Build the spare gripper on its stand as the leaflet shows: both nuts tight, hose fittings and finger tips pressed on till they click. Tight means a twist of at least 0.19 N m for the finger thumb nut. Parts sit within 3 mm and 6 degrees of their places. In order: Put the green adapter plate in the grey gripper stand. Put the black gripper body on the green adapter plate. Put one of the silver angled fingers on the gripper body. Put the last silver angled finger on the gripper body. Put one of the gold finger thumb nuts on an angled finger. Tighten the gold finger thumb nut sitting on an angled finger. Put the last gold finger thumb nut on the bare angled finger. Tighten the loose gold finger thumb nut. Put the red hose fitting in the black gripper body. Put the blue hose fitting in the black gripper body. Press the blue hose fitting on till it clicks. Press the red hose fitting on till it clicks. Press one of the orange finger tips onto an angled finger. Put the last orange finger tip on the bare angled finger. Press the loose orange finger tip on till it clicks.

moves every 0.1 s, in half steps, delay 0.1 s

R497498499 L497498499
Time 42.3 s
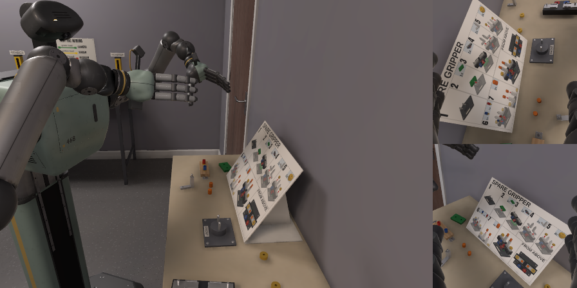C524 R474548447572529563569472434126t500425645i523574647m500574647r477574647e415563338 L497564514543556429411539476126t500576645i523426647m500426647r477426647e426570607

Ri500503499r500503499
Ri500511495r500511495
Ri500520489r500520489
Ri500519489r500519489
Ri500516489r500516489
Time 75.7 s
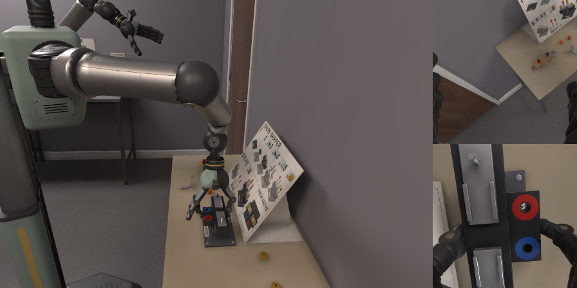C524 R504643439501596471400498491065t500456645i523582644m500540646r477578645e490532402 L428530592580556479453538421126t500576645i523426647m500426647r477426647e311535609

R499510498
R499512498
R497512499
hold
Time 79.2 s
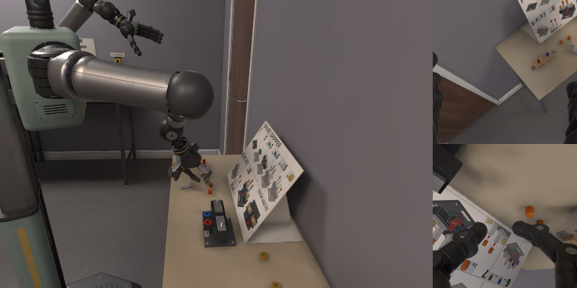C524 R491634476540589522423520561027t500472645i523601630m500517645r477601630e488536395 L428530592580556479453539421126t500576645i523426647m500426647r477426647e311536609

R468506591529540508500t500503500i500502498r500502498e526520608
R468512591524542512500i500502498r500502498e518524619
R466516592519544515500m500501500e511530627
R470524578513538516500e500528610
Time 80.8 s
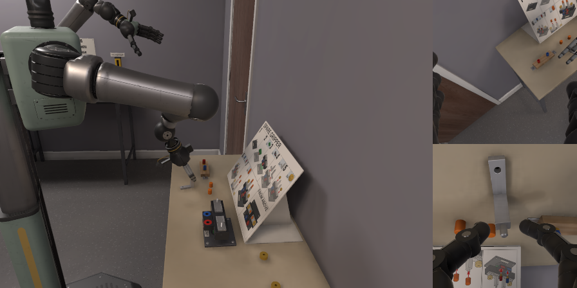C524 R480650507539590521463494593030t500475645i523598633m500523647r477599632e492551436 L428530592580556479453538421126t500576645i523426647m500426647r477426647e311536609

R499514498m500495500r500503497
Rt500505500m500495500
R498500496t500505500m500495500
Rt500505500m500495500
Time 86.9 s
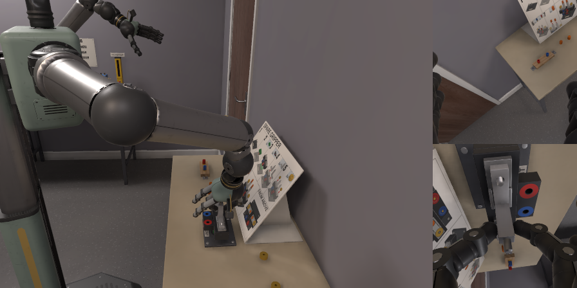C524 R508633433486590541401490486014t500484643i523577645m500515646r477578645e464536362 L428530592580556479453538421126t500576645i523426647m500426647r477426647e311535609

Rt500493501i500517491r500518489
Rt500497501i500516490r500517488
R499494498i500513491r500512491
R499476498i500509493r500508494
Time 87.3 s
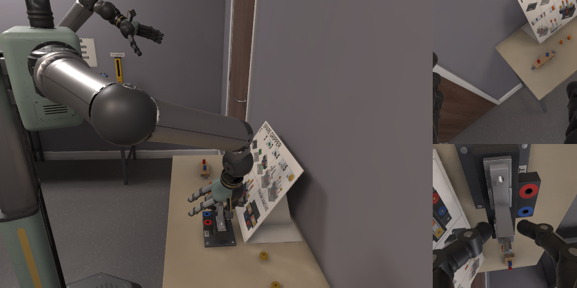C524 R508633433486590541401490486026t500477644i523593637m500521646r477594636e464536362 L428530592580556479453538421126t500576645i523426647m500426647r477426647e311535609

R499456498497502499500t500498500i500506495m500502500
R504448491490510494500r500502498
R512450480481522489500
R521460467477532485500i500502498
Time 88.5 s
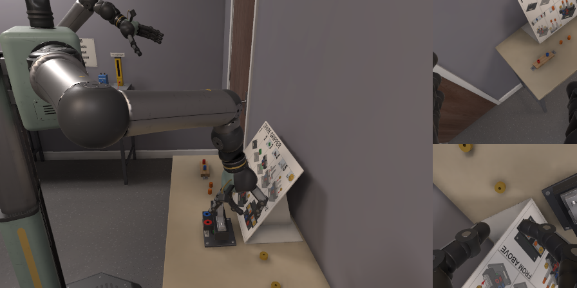C524 R527619408530595503415525547030t500475644i523601631m500523646r477602629e455534355 L428530592580556479453538421126t500576645i523426647m500426647r477426647e311535609

R551510424506548477500
R553514423511546478500
R555516423517546480500
R556520422523544484500e487508496
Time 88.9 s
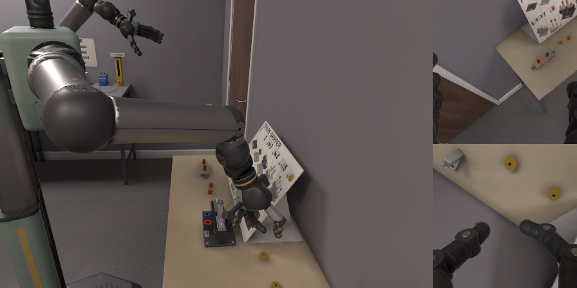C524 R539621392545589493442535574030t500475644i523601631m500523646r477602629e451535353 L428530592580556479453538421126t500576645i523426647m500426647r477426647e311535609

R555524423527542486500e496508497
R553530423530542489500
R551536429533540494500
R548546435538538499500
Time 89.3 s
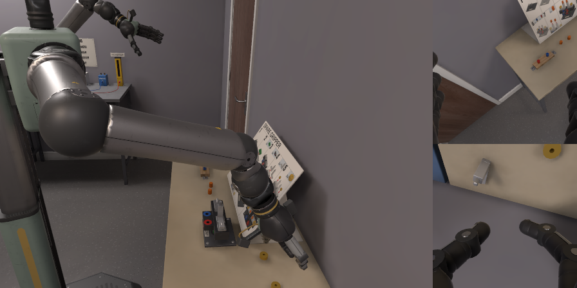C524 R552627375551586493474523594030t500475644i523601631m500523646r477602629e451536352 L428530592580556479453539421126t500576645i523426647m500426647r477426647e312536609

R540552446537534501500e543504527
R526552462530526502500e543502527
R513546482521516502500e536508526
R504528494
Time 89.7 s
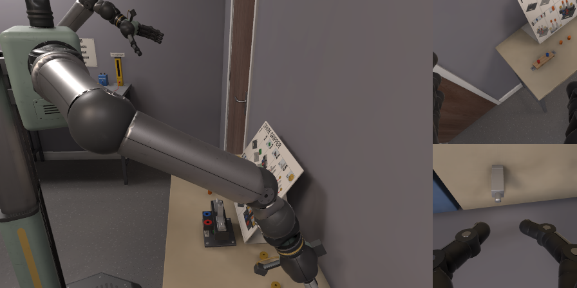C524 R560638363550587502500498600030t500475644i523601631m500523646r477602629e459537358 L429530592580556479453539421126t500576645i523426647m500426647r477426647e311535609

R497508499503502501500
hold
hold
hold
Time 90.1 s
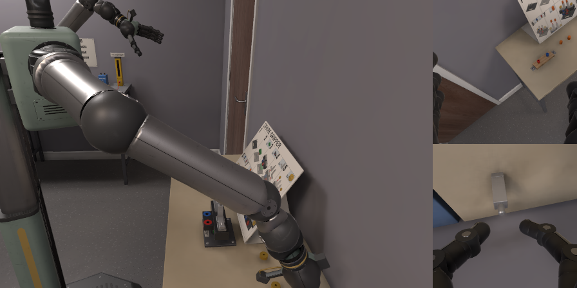C524 R561642362549587504503494600030t500475644i523601631m500523646r477602629e461538360 L428530592580556479453539421126t500576645i523426647m500426647r477426647e311535609

hold
hold
R498498501
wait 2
R494514501
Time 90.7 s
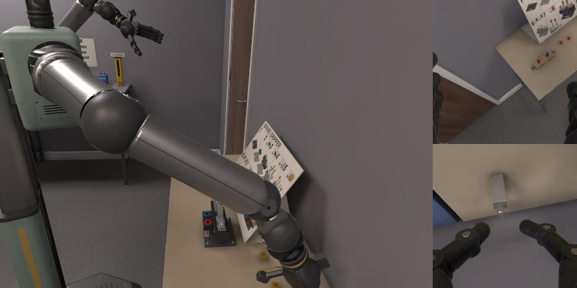C524 R561642362549587504503494600030t500475644i523601631m500523646r477602629e461538360 L428530592580556479453538421126t500576645i523426647m500426647r477426647e311535609

R491530500
R493536499
R496534497t500501500i500502498m500499500
R497526499t500504500m500496500
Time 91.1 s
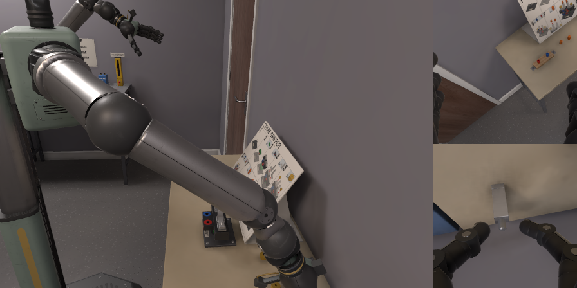C524 R560648362549587504503494600030t500475644i523601631m500523646r477602629e463540361 L428530592580556479453539421126t500576645i523426647m500426647r477426647e311535609

R497518499
R497508499t500504500m500496500
Rt500504500m500496500
Rt500504500m500496500
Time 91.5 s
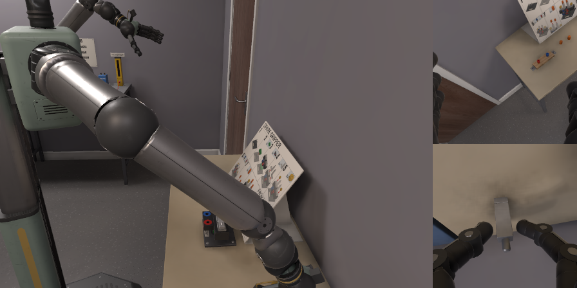C524 R560652362549587504503494600023t500479644i523600632m500519646r477602629e465542363 L429530592580556479453538421126t500576645i523426647m500426647r477426647e311535609

Rt500504500m500496500
Rt500504500m500496500
Rt500504500m500496500
Rt500499500m500499500
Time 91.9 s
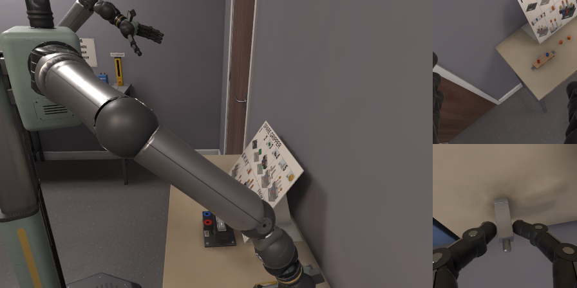C524 R560652362549587504503494600014t500483644i523600632m500515646r477602629e465542363 L428530592580556479453539421126t500576645i523426647m500426647r477426647e311535609

Rt500512495i500501499m500479490r500498502
Rt500526486i500498501m500461475r500496504
Rt500535477i500495504m500453461r500494505
Rt500534478i500494504m500454463r500494505
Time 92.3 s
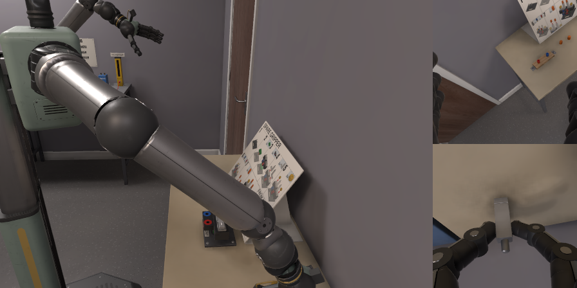C524 R560652362549587504503494600010t500484644i523598633m500512645r477601630e465542363 L428530592580556479453538421126t500576645i523426647m500426647r477426647e311535609

Rt500534479i500496503r500494505
R496496502i500498502m500453462r500493505
Rr500493505
R497496499i500499500r500494504
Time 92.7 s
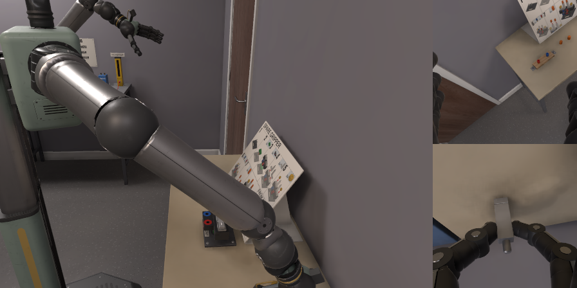C524 R560652362549587504503494600008t500486643i523589640m500512645r477594637e465542363 L428530592580556479453538421126t500576645i523426647m500426647r477426647e311535609

Rr500493504
Ri500497502
Ri500495503r500496502
R496482502496496500500r500496502
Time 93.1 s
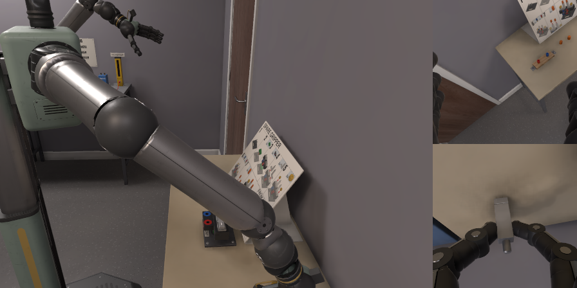C524 R560652362549587504503494600008t500486643i523588640m500512645r477585642e465541363 L428530592580556479453539421126t500576645i523426647m500426647r477426647e311535609

R496454505491488500500i500498501r500495502
R489428514487480500500i500498501
R478412527480472501500r500496502
R468408543477466503500
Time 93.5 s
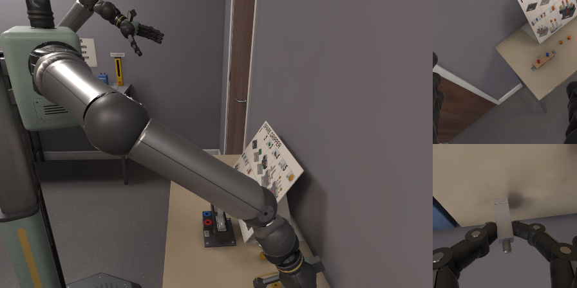C524 R559644363549587503495500600008t500486643i523584643m500512645r477580644e461538359 L429530592580556479452538421126t500576645i523426647m500426647r477426647e311535609

R461414556477464503500
R457424565480462506500
R453436571481462507500
R452442577484460508500
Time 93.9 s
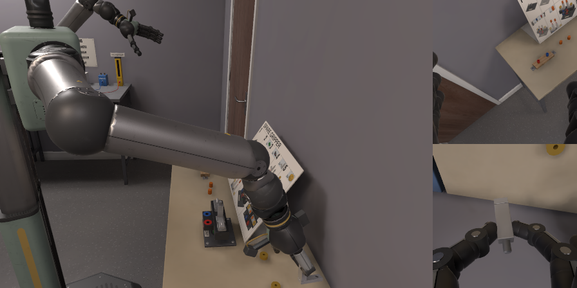C524 R552626374546589501468515594008t500486643i523583643m500512645r477578645e451535353 L428530592580556479453539421126t500576645i523426647m500426647r477426647e311535609

R450448577487460509500
R446454579490460512500
R445460582491460514500
R445466585495458512500
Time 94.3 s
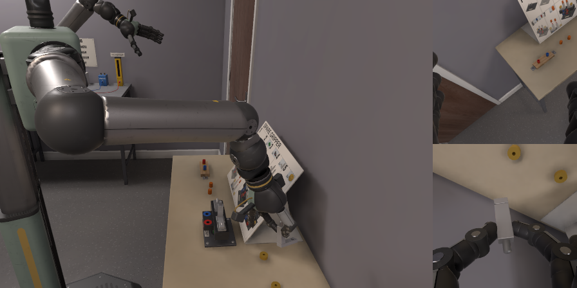C524 R541615391539592505441521578008t500486643i523583643m500512645r477578645e450535352 L428530592580556479453538421126t500576645i523426647m500426647r477426647e312535609

R443472586497458513500
R441478586500458513500
R442484588503456514500
R442494588507456514500
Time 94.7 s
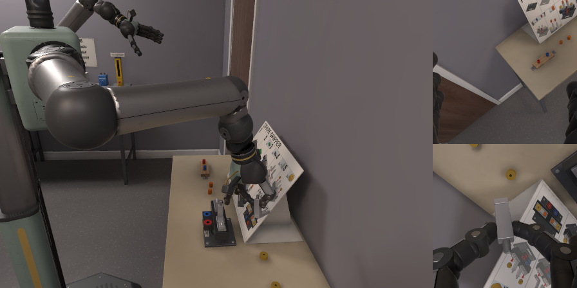C524 R529609410528595513418517555008t500486643i523583643m500512645r477578645e453533354 L428530592580556479453538421126t500576645i523426647m500426647r477426647e312535609

R443502586512456514500
R444512583514454515500
R444524583518454513500
R451542575522456511500
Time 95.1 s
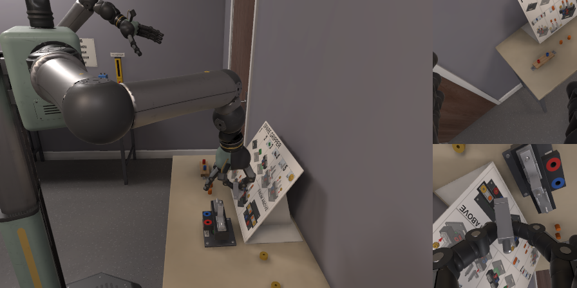C524 R517609429511596527403504525008t500486643i523583643m500512645r477578645e458533357 L428530592580556479453538421126t500576645i523426647m500426647r477426647e311535609

R459562561526456511500e523504518 Le498498501
R470572542525462510500e523506518
R486564521521474505500e521508514
R492548506513486504500
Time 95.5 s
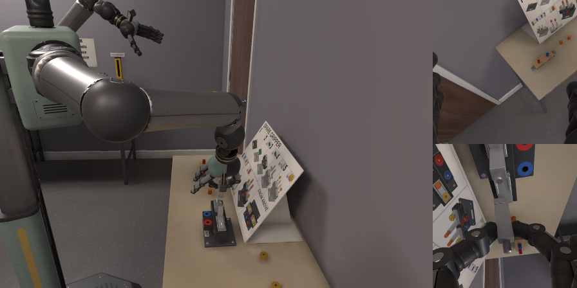C524 R507621443493590543400495494008t500486643i523583643m500512645r477578645e463534361 L428530592580556479453539421126t500576645i523426647m500426647r477426647e311535609

hold
R497504499502498499500
hold
hold
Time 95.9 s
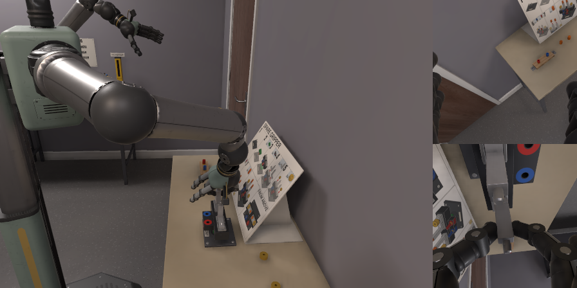C524 R507627444488587548401493487008t500486643i523583643m500512645r477578645e464535362 L428530592580556479453538421126t500576645i523426647m500426647r477426647e311535609

R502502495504498503500
R505506493505496506500
R504506494505498506500
R501504497
